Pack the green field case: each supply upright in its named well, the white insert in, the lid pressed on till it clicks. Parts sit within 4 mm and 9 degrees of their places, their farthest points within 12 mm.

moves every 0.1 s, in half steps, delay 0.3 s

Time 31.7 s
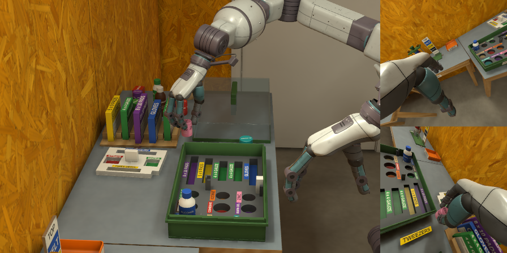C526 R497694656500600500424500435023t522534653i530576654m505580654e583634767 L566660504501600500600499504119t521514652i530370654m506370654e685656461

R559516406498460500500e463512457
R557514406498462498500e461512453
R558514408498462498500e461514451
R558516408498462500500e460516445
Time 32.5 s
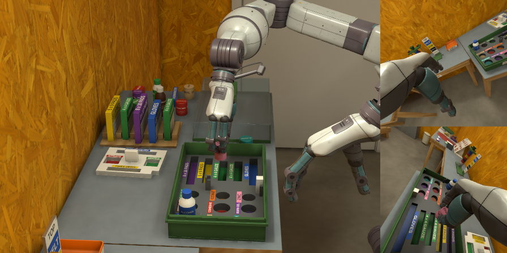C526 R520694619499600500468499405023t522534653i529576655m505580654e569635748 L566660504501600500600499504119t521514652i530370654m506370654e685656461

R538524440500474498500
R529524454498482500500
R518528471498488500500
R509524485
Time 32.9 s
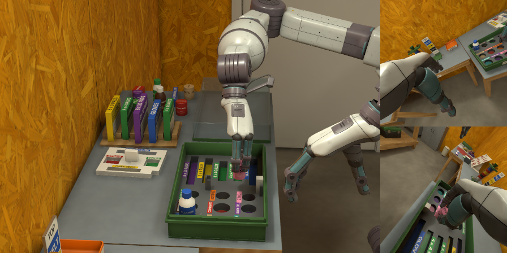C526 R533699598500600499498499400023t522534653i529576655m505580654e560640734 L565660503501600500600499504119t521514652i530370654m506370654e685656461

R504520494500498500500
R502512498
R500506500t500511498m501495498
hold
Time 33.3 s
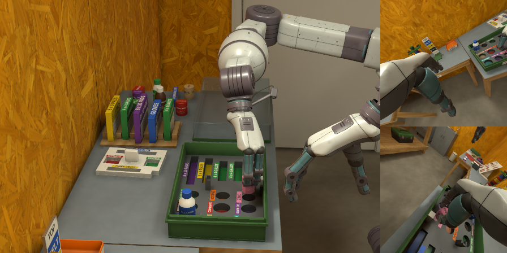C526 R538705591500600499508499400023t522534653i529576655m505580654e557644728 L566660504501600500600499504119t521514652i530370654m506370654e685656461

hold
R500508500498500500500
R502516500
R502516500e500504500
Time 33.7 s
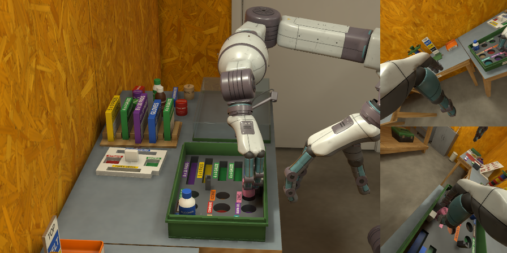C526 R538706591500600499508499400023t522534653i529576655m506580654e557645728 L566660504501600500600499504119t521514652i530370654m506370654e685656461

R500512500e500500500
R500512500500498502500e500500500
R500516500
R500516500500500500500
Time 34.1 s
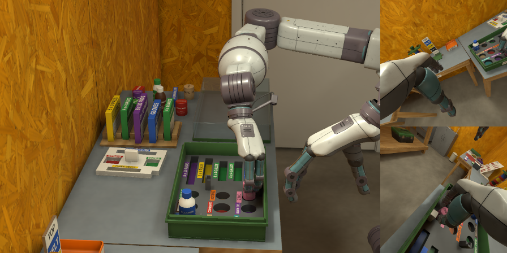C526 R538709591500600498508498400023t521534653i529576654m506580654e557647728 L565660504501600500600499504119t521514652i530370654m506370654e685656461

R500518500t500508498i500495498m500496499
R500516500t500503500i500498500m500499500
R500514500t500499500i500501500m500501500
hold
